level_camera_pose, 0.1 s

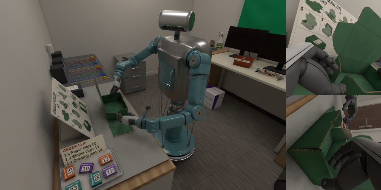R -248 605 979, -57 80 -20, 26 -6 -96, 33, tips 15 23 124, 21 71 125, 4 71 125. L -123 606 731, -35 32 88, 94 7 35, 33, tips 15 -23 124, 21 -71 126, 4 -71 125. Base. Camera 1493, -1 54 84, 100 1 0
R438651495443580480526494404033t500500500i500500500m500500500 L469651433465532588594507535033t500500500i500500500m500500500 B500500500

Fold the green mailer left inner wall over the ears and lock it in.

R440647495449584481516488402030t500503500i499500500m500499500 L477657423466536587594504534033m500501500
